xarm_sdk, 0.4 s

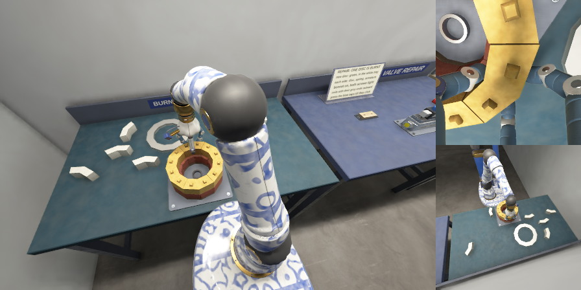R 469 144 102, -4 0 -100, 100 -1 -4, 43, tips 0 -34 147, 23 13 145, -23 13 146. Base. Camera 14 134 654, 61 -14 -78, -22 -98 0
arm.set_servo_cartesian([469.3, 144.3, 102.2, -178.0, -0.1, 89.2])
arm.set_gripper_position(255)
arm.move_thumb(0.0, -34.1, 146.7)
arm.move_index(23.4, 13.5, 145.4)
arm.move_middle(-23.5, 13.2, 145.6)
base.move(0.0, 0.0, 0.0)

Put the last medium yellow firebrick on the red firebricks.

arm.set_servo_cartesian([469.4, 144.4, 101.0, -178.0, -0.2, 89.2])
arm.set_gripper_position(325)
arm.move_thumb(0.0, -40.5, 146.7)
arm.move_index(31.0, 17.1, 145.3)
arm.move_middle(-31.4, 17.6, 145.5)
base.move(0.0, 0.1, 0.0)
